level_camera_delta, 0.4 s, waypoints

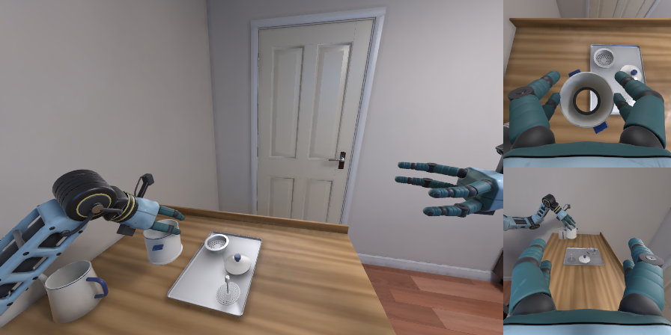R 340 141 338, -94 7 32, 32 -11 94, 112, tips 19 -66 131, 19 66 131, -19 66 131, -19 -66 131. L -244 287 424, 16 71 69, 98 -1 -22, 75, tips 19 46 131, 19 -45 131, -19 -48 131, -19 48 131. Base. Head 2 17. Camera 502, 0 29 96, 100 0 0

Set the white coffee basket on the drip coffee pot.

R500500500500500500500 L435477491500445500501t500500501i500500500m500516500r500484500 B500500500
